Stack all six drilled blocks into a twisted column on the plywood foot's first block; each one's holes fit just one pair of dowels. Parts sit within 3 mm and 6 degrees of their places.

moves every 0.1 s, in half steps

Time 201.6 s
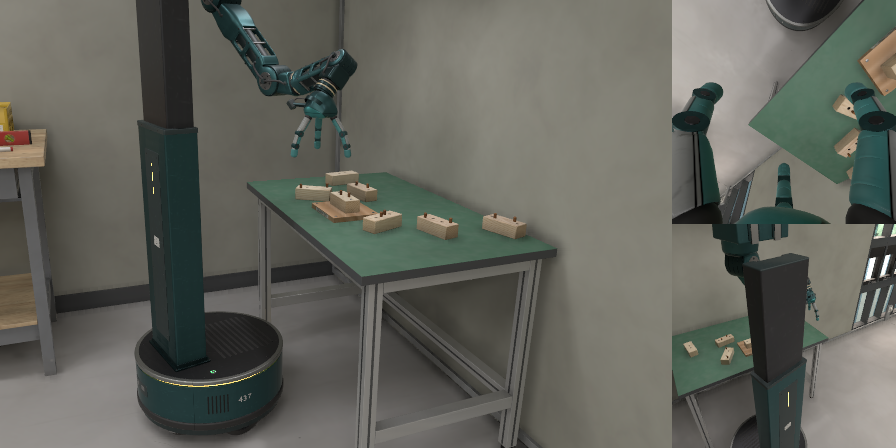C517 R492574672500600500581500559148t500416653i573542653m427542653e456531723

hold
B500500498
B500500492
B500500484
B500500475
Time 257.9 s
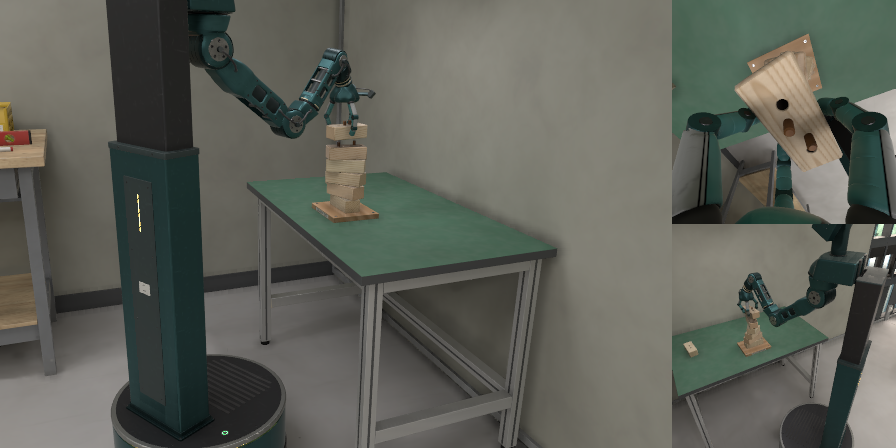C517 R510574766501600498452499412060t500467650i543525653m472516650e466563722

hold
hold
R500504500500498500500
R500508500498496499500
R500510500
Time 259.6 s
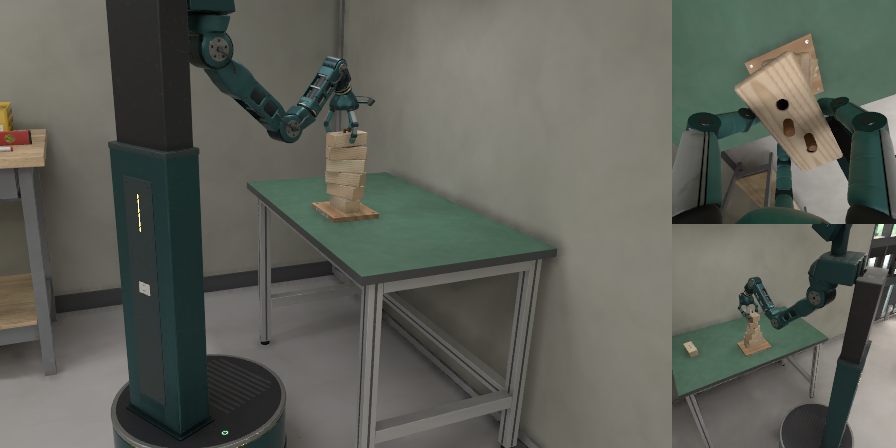C517 R510580766502600497454498411060t500467650i543525653m472516650e463566720

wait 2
R501500498t500510497i463478487m522487490
Rt500501500i473484493m511494496
R502498497t500482503i495497500m489507503
R502492497t500471502i512507500m473516502
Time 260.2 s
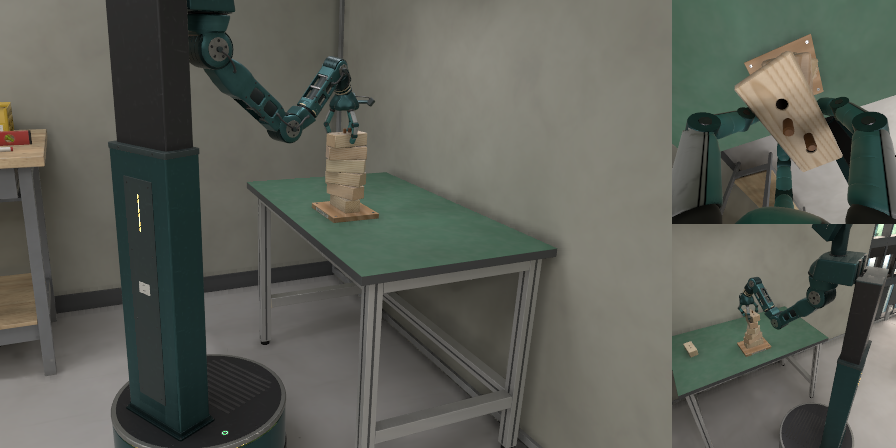C517 R510580766502600497454498411062t500465650i543525653m472516651e464566720

R501472498t500469501i515509499m470517501
R499448502i516509499m478513499
R498424503t500494500i506504499m491505499
R498412503m499501500
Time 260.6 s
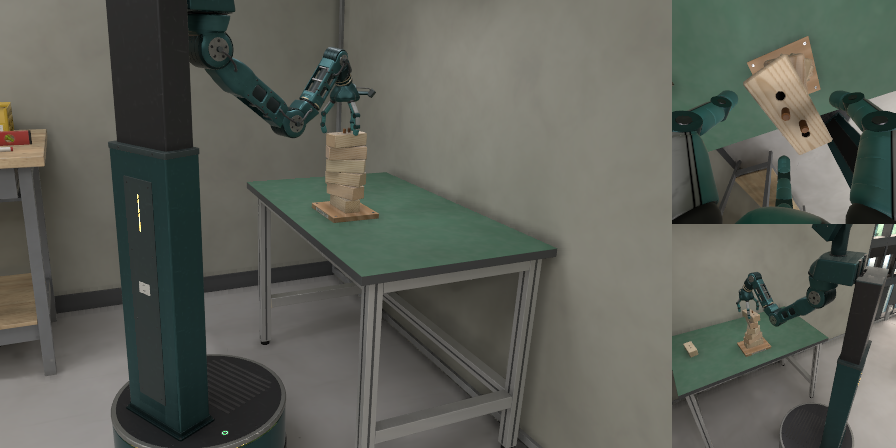C517 R510571766502600498454499411118t500433652i558534652m442534652e467561722

R499420502
R500440500t500501500
R498470499
R500488500
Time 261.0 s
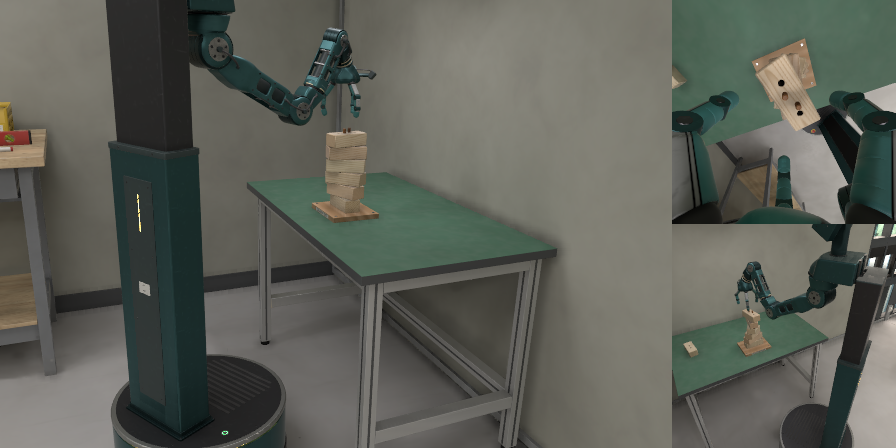C517 R510558766502600498454499411116t500434652i558533652m443533653e471553726

hold
hold
B500500501
B506500508
B517500523
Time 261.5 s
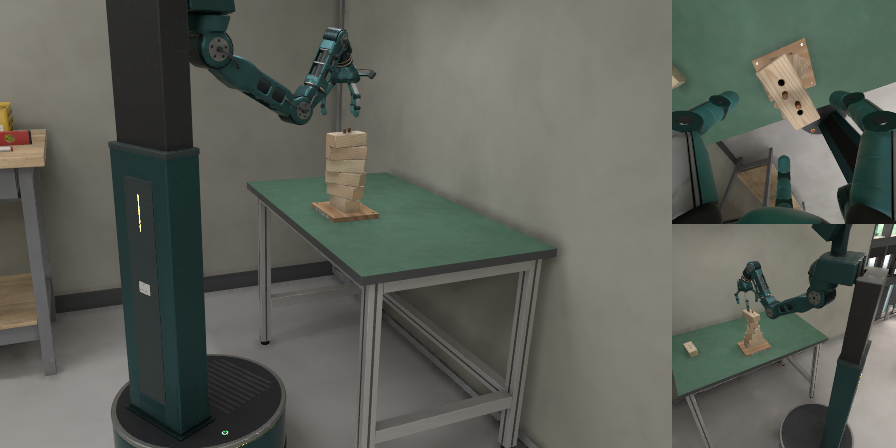C517 R510558766502600498454499411116t500434652i558533652m443533653e471553727

R500502503 B530501544
R502506511 B541503566
B550504578
R498504511 B554505582
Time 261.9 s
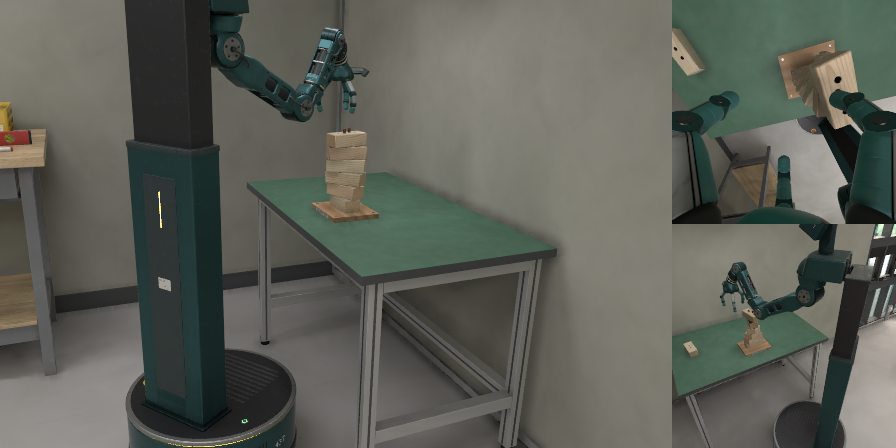C517 R504558792502600498467499406116t500434652i558533652m443533653e471553748

B555506583
B551506578
B545505566
B537504551
